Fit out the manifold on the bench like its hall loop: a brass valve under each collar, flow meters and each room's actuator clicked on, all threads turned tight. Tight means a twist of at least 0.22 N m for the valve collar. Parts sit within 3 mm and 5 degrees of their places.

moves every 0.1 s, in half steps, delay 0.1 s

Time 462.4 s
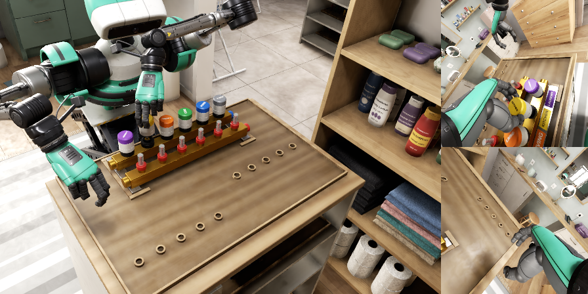C541 R438676401500600500585500448055t514512624i524581625m506581625r490540566l478539560e349662452 L458678473500600500504500600035t515478624i524429625m506428625r490457556l478458550e524628554

Lt503462486m499520493
Li497520494
Lt504463486m499519493
Lt504464487i497519495
Lt505458482i497522493m500522491
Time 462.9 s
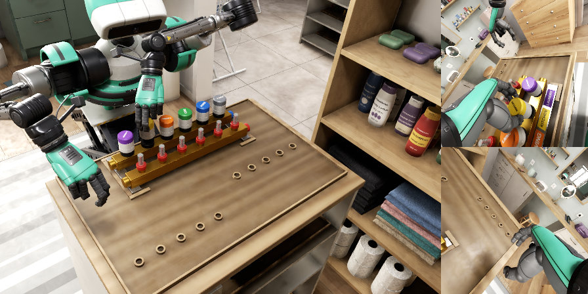C541 R438676401500600500585500447055t514512624i524581625m506581625r490540566l478539560e349662452 L458680473500600500504500600035t514479624i524429625m506428626r490457556l478458550e525629554

Lt506455480i497525492m500524490
Lt506454479
hold
hold
L498506500t506455480
L498512498
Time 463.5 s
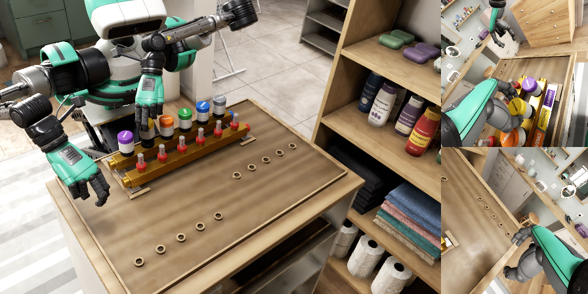C541 R438676401500600500585500447055t514512624i524581625m506581625r490540566l478539560e349662452 L458680473500600500504500600035t514478624i524429626m507428626r490457556l478458550e525629554

L498514498t506457481i497523492m499523490
L498514500t506458482m499522491
L500514502
L500516502i496522493
hold
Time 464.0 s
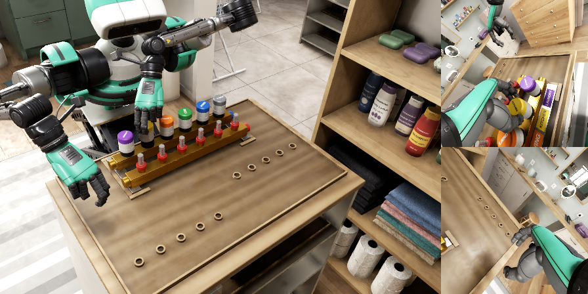C541 R438676401500600500585500447055t514512624i524581625m506581625r490540566l478539560e349662452 L457682473500600500504500600035t514479624i525430625m507428626r490457556l478458550e525630553

hold
L502510498502500500500t507457482
hold
hold
L502508498
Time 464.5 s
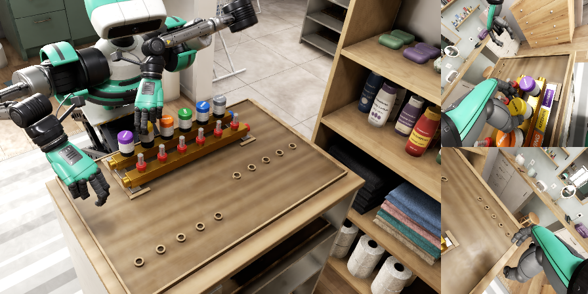C541 R437675401500600500585500447055t514512624i524581625m506581625r490540566l478539560e349662452 L457683473500600500504500600035t515479624i525430625m507428625r490457556l478458550e525630552

L505506497t507456481i496523493
L504506499
L503506503500500500500
hold
L501506506
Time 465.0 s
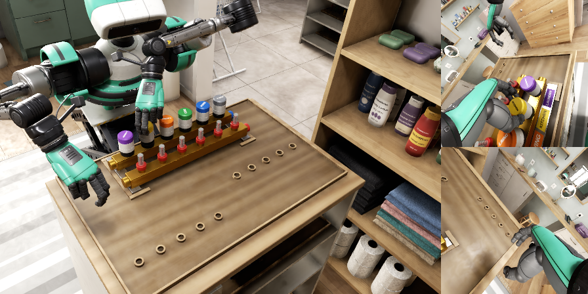C541 R438676401500600500585500447055t514512624i524581625m506581625r490540566l478539560e349662452 L458683473500600500504500600035t517479624i525429626m507428625r490457556l478458550e525630553

L499502504
L495500503
Lt504457482
L496500501
L496500499
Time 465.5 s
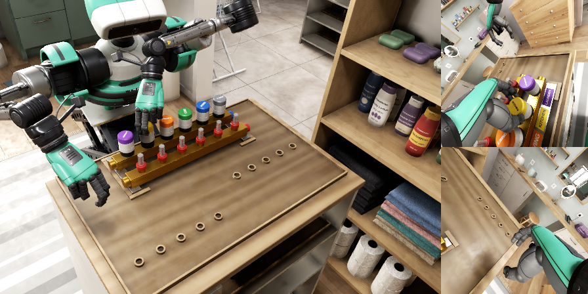C541 R438676401500600500585500447055t514512624i524581625m506581625r490540566l478539560e349662452 L457683473500600500504500600035t517479624i525429626m507428625r490457556l478458550e525630553

L497500497
L498502498
L501502496
L502502498
L504502499t505458482i496522492m499520492
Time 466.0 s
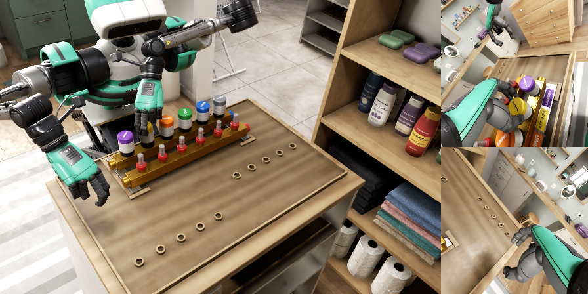C541 R438675401500600500585500448055t514512624i524581625m506581625r490540566l478539560e349662452 L457683473500600500504500600035t516479624i525429626m507428625r490457556l478458550e525630552

L502502502
hold
L497504503t505455480i497524492m499522491
Lt505454479i497525492m499523491
L500504502t505453478
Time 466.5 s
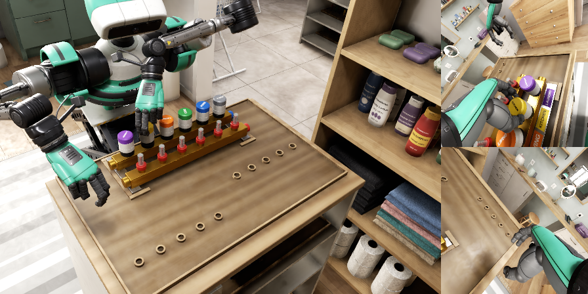C541 R438676401500600500585500447055t514512624i524581625m506581625r490540566l478539560e349662452 L457683473500600500504500600035t516479624i523429625m506428625r490457556l478458550e525630552

hold
hold
hold
L500508500e497494503
L500516500
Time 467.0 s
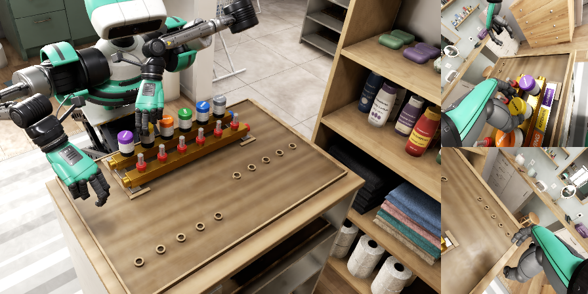C541 R438676401500600500585500447055t514512624i524581625m506581625r490540566l478539560e349662452 L457684473500600500504500600035t516478624i523428625m506428625r490457556l478458550e525631552

L498526502
L498538502
L498538500
L500536500t505453478i498526491m499524490
Lt506452477i498527491m499525489
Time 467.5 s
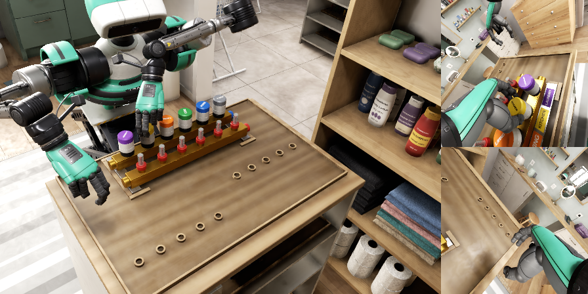C541 R438675402500600500585500448055t514512624i524581625m506581625r490540566l478539560e349662452 L457685473500600498504502600035t516478624i523429625m506428625r490457556l478458550e525630552

Lt506451476
hold
L500526502
L500512500
L500502500
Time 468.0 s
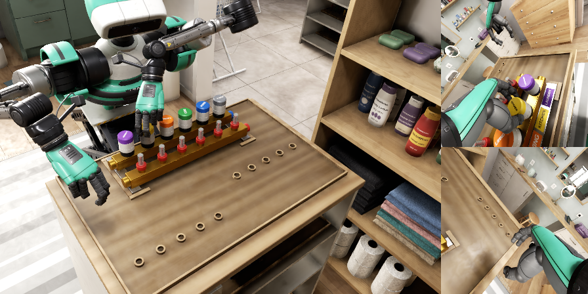C541 R437675402500600500585500447055t514512624i524581625m506581625r490540566l478539560e349662452 L457685473500600499504501600034t515478624i525429625m504429624r490457556l478458550e525631552

L498498502
L498496502
hold
Lt505452478i496525491m501524490
Lt505453478
Lt505455480i496524492m501523491
Lt503466488i497518495m501517494
L498500502t501488498i499506499m500506498
Lt500501500i501500500m499500500
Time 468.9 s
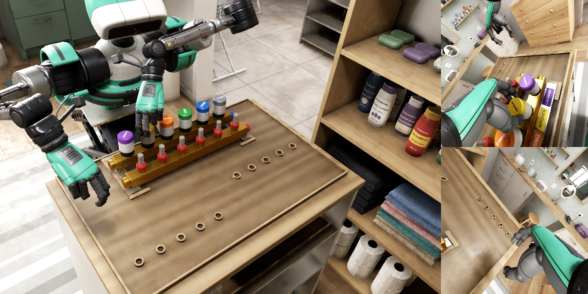C541 R438675401500600500585500447055t514512624i524581625m506581625r490540566l478539560e349662452 L458684473500600500504500600035t515479624i524429625m505429625r490457556l478458550e525631552

Lt500501500i501499500m500499500
L500496502
L503474503t500500499i500499500m500499500e496488511
L513452507t500504499i500495499m500496499e499486522
L545444518t500510499i499489499m501489499r500503503l500501501e518496547
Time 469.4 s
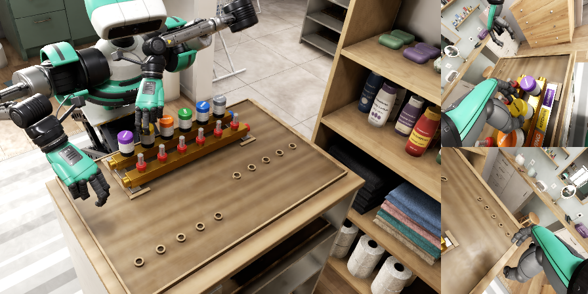C541 R438676401500600501585500447055t514512624i524581625m506581625r490540566l478539560e349662452 L458681473500600500504500600040t515481624i525427626m504426626r490457556l478458550e525630553

L579452531t500513501i499485500m501485500r500502506l501502505e539514568
L606464541t500512501i499487500m502486500r500501505l501503505e550530582
L612472543t500506500i500494500m501493500r500500503l501501506e545536585
L612480543t500502500m501499500r500500502e537538584
L610482542r500500502l500500503e530540578
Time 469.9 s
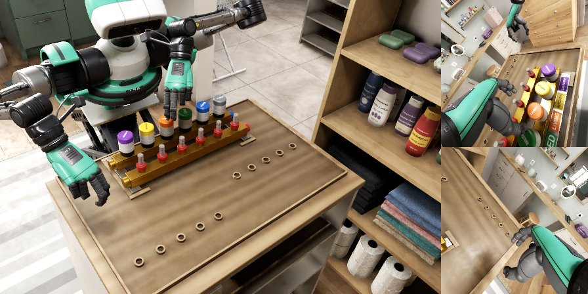C541 R438676401500600500585500448055t514512624i524581625m506581625r490540566l478539560e349662452 L480670481500600500504500600071t515496624i524410625m506409625r490460562l479461557e534634569

L610484542r500500502e524540577
L612486543r500500502e518540569
L612488543r500500502l500500501e513540564
L610488542r500500502e507534555
L606490539e504530550
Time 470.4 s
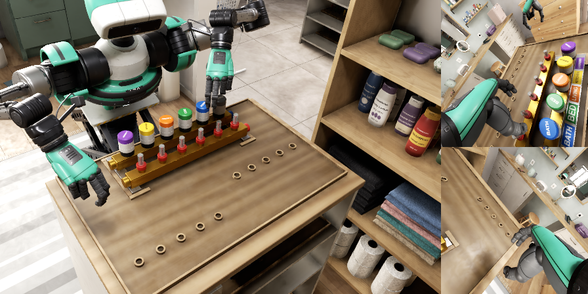C541 R438676401500600500585500448055t514512624i524581625m506581625r490540566l478539560e349662452 L508666491500600500504500600071t515496624i524410625m506410625r490460565l478461559e540645588

L598490538
L583492532
L568496527
L548498516
L532500511
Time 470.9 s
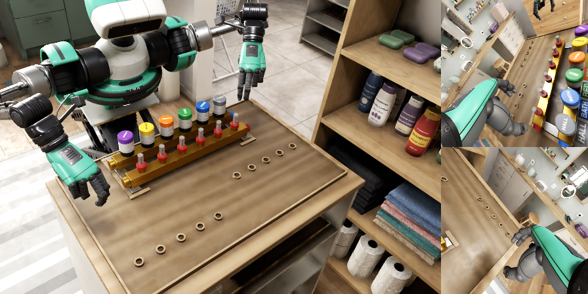C541 R438676401500600500585500447055t514512624i524581625m506581625r490540566l478539560e349662452 L529663499500600500504500600071t515496624i524410625m506410625r490460566l478461560e541652598

L515500505
hold
hold
hold
hold
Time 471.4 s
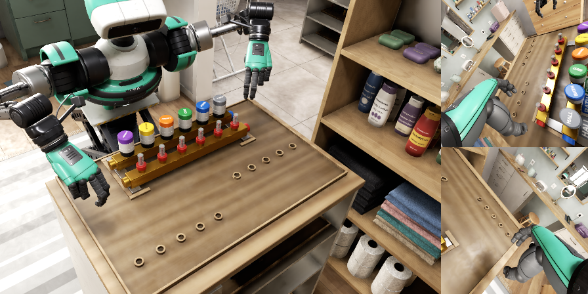C541 R438676401500600500585500447055t514512624i524581625m506581625r490540566l478539560e349662452 L532663500500600500504500600071t515496624i524410625m506410625r490460566l478461560e541653599

hold
hold
hold
hold
hold
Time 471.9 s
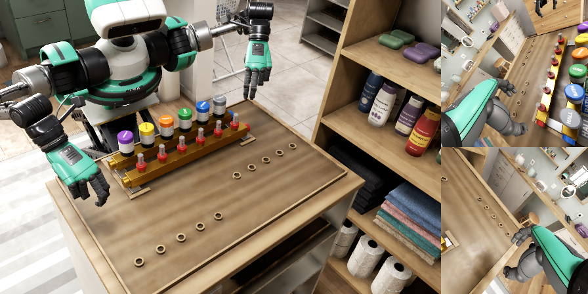C541 R438676401500600500585500447055t514512624i524581625m506581625r490540566l478539560e349662452 L532663500500600500504500600071t515496624i524410625m506410625r490460566l478461560e541653599

done
